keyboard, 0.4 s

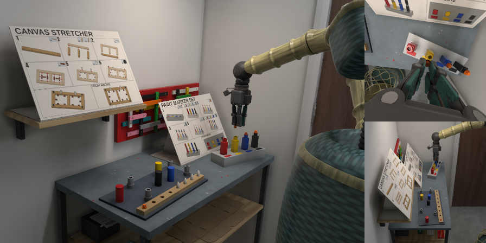R 278 372 1480, 1 100 -1, 74 0 67, 11. Base. Camera 1368, 1 25 97, 100 -5 0

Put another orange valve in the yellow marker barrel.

> d6 f19 w8 x11
